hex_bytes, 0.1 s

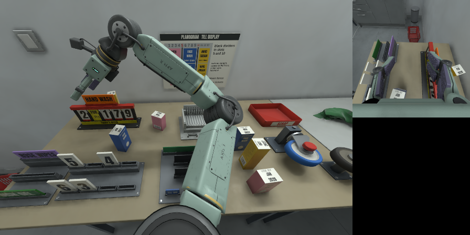R -320 192 375, -77 64 -5, -7 -1 100, 78. Base. Camera 454, 0 65 76, 100 0 0

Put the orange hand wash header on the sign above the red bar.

7F67B17D9800800800567800800800
